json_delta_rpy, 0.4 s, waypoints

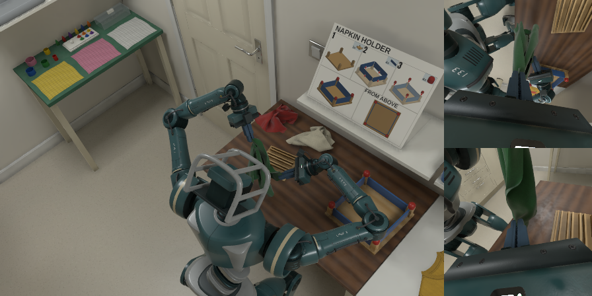R 366 -4 932, -43 76 -49, 88 48 -2, 2. L 350 123 1125, -25 -43 -87, 94 -33 -11, 2. Base. Camera -430 -529 2369, 43 45 -78, 59 -80 -14

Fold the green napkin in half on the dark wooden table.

{"right": {"position": {"x": -0.8, "y": -22.0, "z": 12.3}, "rotation": {"roll": -6.0, "pitch": -3.5, "yaw": -4.5}}, "left": {"position": {"x": 1.3, "y": 1.0, "z": -7.1}, "rotation": {"roll": 0.3, "pitch": 4.1, "yaw": 14.8}, "grip": 0.03}}
